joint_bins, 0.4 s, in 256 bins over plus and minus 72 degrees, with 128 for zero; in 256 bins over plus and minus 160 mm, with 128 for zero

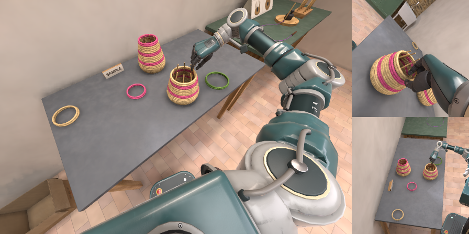R joints 73 67 -67 76 132 -83 -93, 539 -303 160, 20 26 -94, -13 96 24, 6, tips 15 32 124, 16 61 125, 7 45 64, -10 42 57, -22 42 52. Torso joints 629. Base. Camera 116 -31 534, 47 -19 -86, -38 -93 0

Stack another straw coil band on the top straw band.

139 126 131 116 127 113 131 22 128 126 128 128 130 128 128 127 133 128 128 131 128 126 131 127 128 128 128
